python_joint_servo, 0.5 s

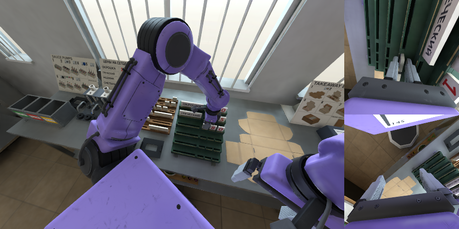R joints 128 40 96 131 95 114 -124, 258 -75 381, 0 0 -100, 0 100 0, 94. L joints 139 -1 13 101 -2 -46 -26, 503 159 148, 0 0 -100, 86 51 0, 22. Torso joints 783. Base. Head 43 51. Camera 106 52 693, 46 43 -78, 68 -73 0
right.servo_j([2.241, 0.695, 1.680, 2.278, 1.658, 1.990, -2.164])
right.gripper.move(0.094)
left.servo_j([2.424, -0.009, 0.235, 1.766, -0.026, -0.797, -0.459])
left.gripper.move(0.022)
torso.move(0.783)
base.move(0.000, 0.000, 0.000)
head.move(0.753, 0.892)

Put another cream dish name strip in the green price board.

right.servo_j([2.241, 0.695, 1.681, 2.279, 1.659, 1.990, -2.163])
left.servo_j([2.514, 0.008, 0.238, 1.799, 0.010, -0.864, -0.422])
